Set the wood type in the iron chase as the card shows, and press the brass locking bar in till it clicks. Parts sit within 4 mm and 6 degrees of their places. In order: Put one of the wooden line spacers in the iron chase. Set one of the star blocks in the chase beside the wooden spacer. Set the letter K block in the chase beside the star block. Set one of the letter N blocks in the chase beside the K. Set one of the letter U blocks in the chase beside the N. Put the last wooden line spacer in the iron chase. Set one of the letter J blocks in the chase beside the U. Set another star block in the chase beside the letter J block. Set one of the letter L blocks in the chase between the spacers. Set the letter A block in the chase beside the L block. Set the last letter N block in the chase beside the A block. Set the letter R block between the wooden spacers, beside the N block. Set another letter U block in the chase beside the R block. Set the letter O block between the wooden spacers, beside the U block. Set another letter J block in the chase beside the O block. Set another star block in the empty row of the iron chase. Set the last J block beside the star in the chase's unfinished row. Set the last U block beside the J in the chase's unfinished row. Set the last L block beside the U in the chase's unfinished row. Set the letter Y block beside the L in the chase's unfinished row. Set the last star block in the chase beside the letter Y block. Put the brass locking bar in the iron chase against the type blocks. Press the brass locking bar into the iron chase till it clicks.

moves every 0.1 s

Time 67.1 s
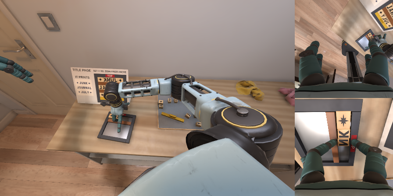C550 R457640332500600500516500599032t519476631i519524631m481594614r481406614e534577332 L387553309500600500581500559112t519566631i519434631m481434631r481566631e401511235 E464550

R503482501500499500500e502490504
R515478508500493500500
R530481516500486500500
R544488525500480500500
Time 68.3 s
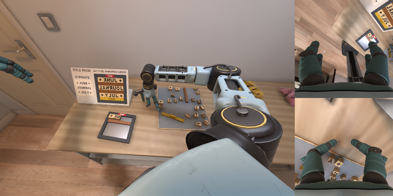C550 R500633357499600500449500586032t519476631i519524631m481594614r481406614e570565330 L387553310500600500581500559112t519566631i519434631m481434631r481566631e401511235 E464550

R557500533500473499500
R557500533500473500500
R557499533501473500500
R557499532501473500500
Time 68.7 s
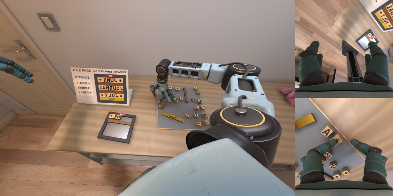C550 R519633369499600499424500565032t519476631i519524631m481594614r481406614e580561325 L387553310500600500581500559112t519566631i519434631m481434631r481566631e401511235 E464550

R556500531501474499500
R551500529501476499500
R544499525501479499500
R534499519501483500500
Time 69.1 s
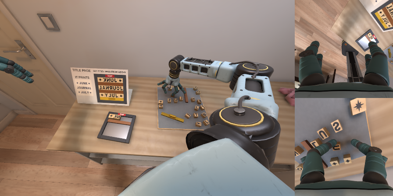C550 R537633380499600500408500540032t519476631i519524631m481594614r481406614e584558322 L387553310500600500581500559112t519566631i519434631m481434631r481566631e401512235 E464550

R525499513500488499500
R514499507500493499500
R506499502
hold
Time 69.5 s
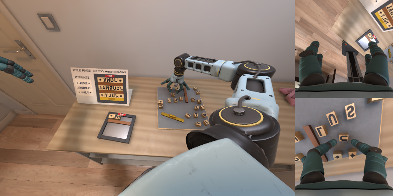C550 R544633384500600499404500529032t519476631i519524631m481594614r481406614e585558322 L387553310500600500581500559112t519566631i519434631m481434631r481566631e401512235 E464550

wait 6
R499499498
hold
hold
hold
R499506498
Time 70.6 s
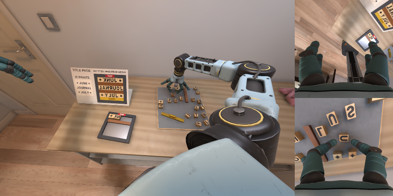C550 R544633383500600500404500529032t519476631i519524631m481594614r481406614e585558322 L387553310500600500581500559112t519566631i519434631m481434631r481566631e401512235 E464550

R499514498
R499518499
R500516499
R500510498
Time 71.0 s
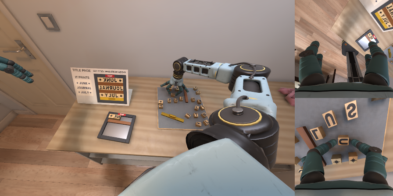C550 R543639383500600499404500529032t519476631i519524631m481594614r481406614e584560322 L387553310500600500581500559112t519566631i519434631m481434631r481566631e401511235 E464550

R500504498
hold
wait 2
Rt500506500i500494500
hold
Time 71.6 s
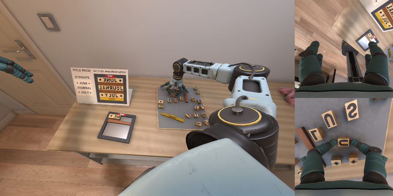C550 R543640383500600500404500529030t519477631i519523631m481594614r481406614e583560323 L387553310500600500581500559112t519566631i519434631m481434631r481566631e401512235 E464550

hold
Ri500497500
Rt500503500i500495499
Rt500504500i500493499
Rt500505499i500491498
R500499499i500490498
Rt500505498i500490497
Rt500506497
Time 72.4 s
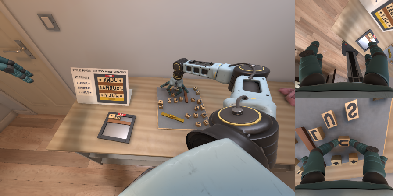C550 R543640383500600500404500529022t519481632i519519632m481594614r481406614e583560323 L387553310500600500581500559112t519566631i519434631m481434631r481566631e401512235 E464550

hold
hold
hold
R500490499
